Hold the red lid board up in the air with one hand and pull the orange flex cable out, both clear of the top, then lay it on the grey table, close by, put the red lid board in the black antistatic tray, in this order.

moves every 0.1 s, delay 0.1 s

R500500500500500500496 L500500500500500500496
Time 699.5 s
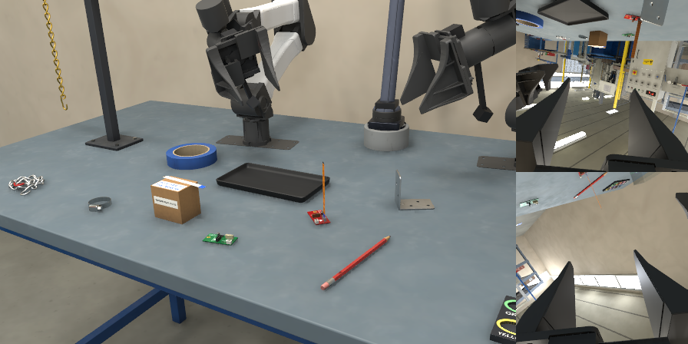C520 R499555499539524411591478534075 L564556476408535485518505402075

R502503496501500501500 L499500499503500500500
R505507489503501503496 L497501498507500500497
R509513480506502506500 L494500497512500501500
R513518472508503508497 L492500496517499501496
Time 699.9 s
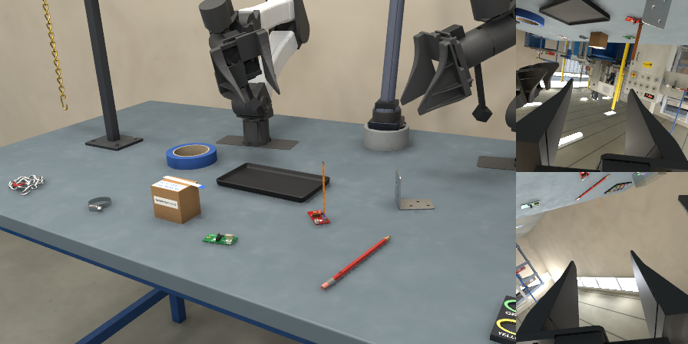C520 R501558496538529412592480533067 L563556476408536488518513402068

R517522465510504509500 L491499494519499500500
R520524461511504509496 L491499493520499500497
R522526459512504510500 L490500493520499499500
R522524458512503510497 L490500493520499499496
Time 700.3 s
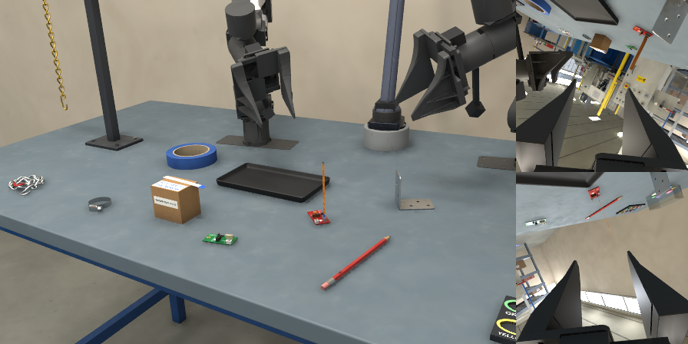C520 R508566482529546416596487526060 L559556473408539496520537409061

R521526458512503510500 L490500492520499498500
R520528459513502509496 L490500491520499498497
R517529463513502508500 L490500491519499498500
R514526468512502507497 L491500492517499497496
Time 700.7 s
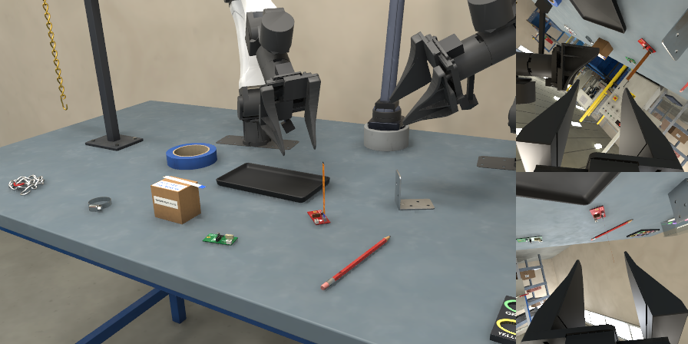C520 R516576467520562424598496522053 L555557470409541505522558422054

R509522476511501506500 L493499494514499498500
R506517483508501504500 L495499496510499498500
R503511490505501503500 L497500498507499499500
hold
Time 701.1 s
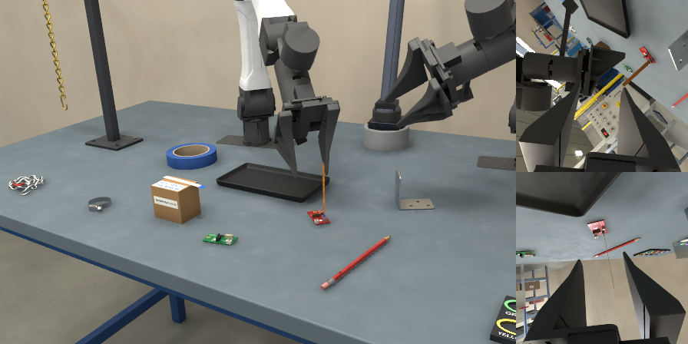C520 R519583460514571431598500520050 L553556468410542509524568431050

hold
R500501500
R500501500500500500497
R500505497
R501512493500499500497
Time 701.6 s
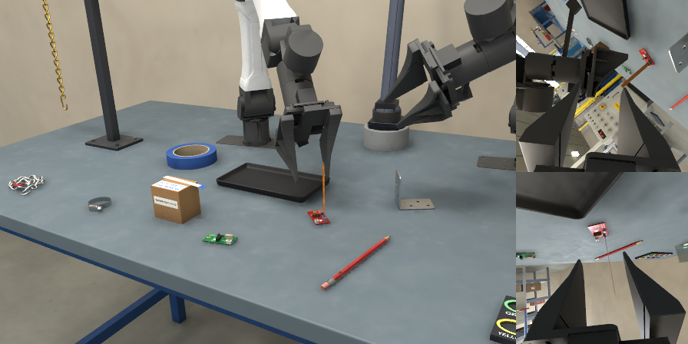C520 R519584459514571431598500520047 L553557468410542510525569432050

R501519490500498501500
R502523487500498501500
R501522487500498501500
R501518489500498501500
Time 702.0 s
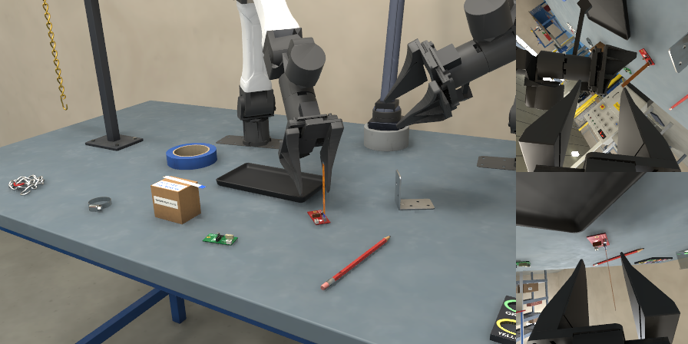C520 R520591455515571431598501522044 L553557468410542510525569432050

R501514492
R501511496500499500497
R500507498
R500504499
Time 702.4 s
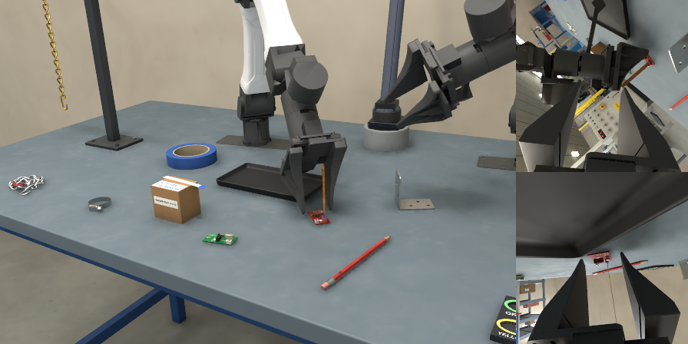C520 R520596453515572432597501523041 L553557468410542510525569432050

R500502500499500500474
hold
hold
hold
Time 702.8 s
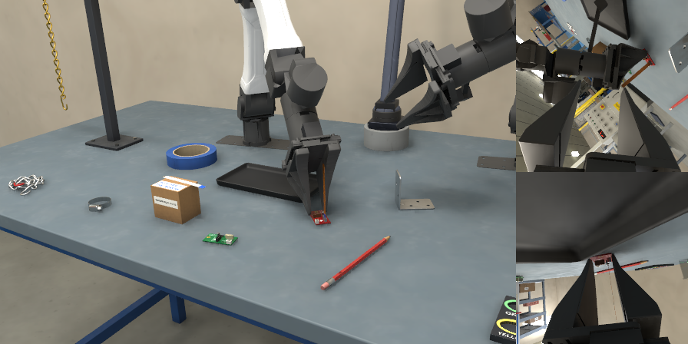C520 R520596453515571431597502523024 L553557468410542510525569432050

hold
hold
R500494501 L497500499506500498500
R499486501501498500500 L494500498512499497497
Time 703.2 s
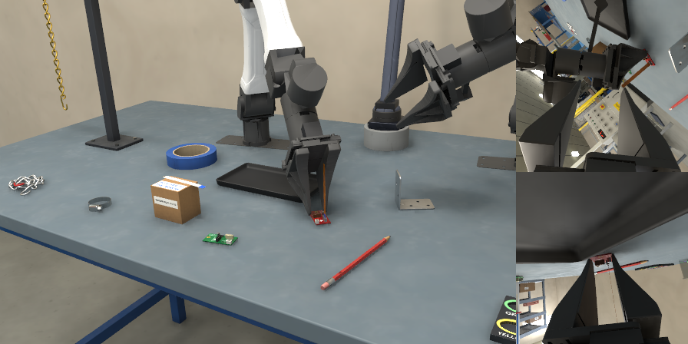C520 R520595453515571431597502523024 L553557468410542510525570434050

R499476502499493499500 L490501496520498495500
R500471505497487498500 L487500494526497492500
R499469509495484498500 L485500491529497490500
R497469513495483498500 L484500490529496489500
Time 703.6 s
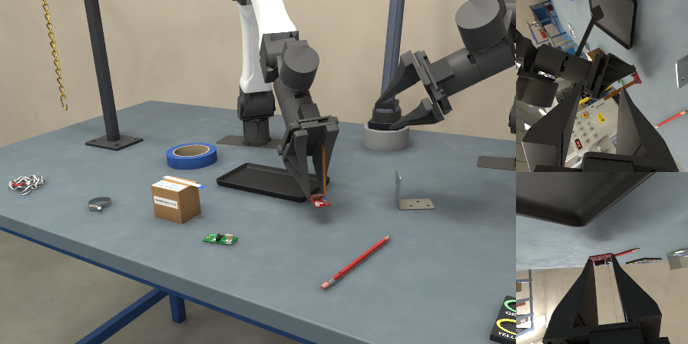C520 R520585454526568432593501536024 L548557465413545521534584458047

R495471520495482498500 L484501489529495488500
R494475525495482497500 L484500489529495487500
R493479527496484497500 L484501489528495486500
R493483526496487498500 L483501488528495484497
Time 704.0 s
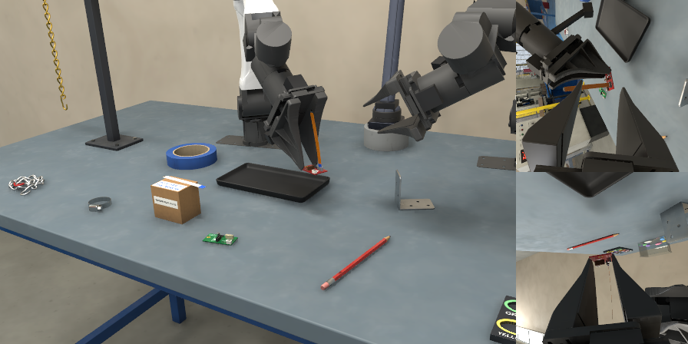C520 R517576463543563435583501556024 L542557461419548533549587494047

R494488522497490499500 L484501489527494483500
R496492517498493499500 L484501489526494482500
R498495510499496499500 L484502491525494482500
L484502492525493481500
